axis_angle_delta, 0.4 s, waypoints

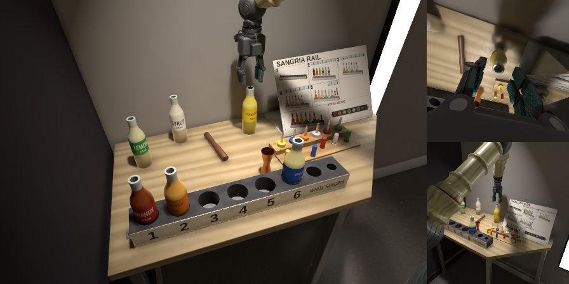R 871 -288 242, 0 0 -100, -30 -95 0, 54. Camera 208 276 623, 68 -40 -61, -55 -84 -6

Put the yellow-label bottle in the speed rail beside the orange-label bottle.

position: 0.0 0.0 -2.1; rotation: -0.90 -0.37 -0.24 0.4
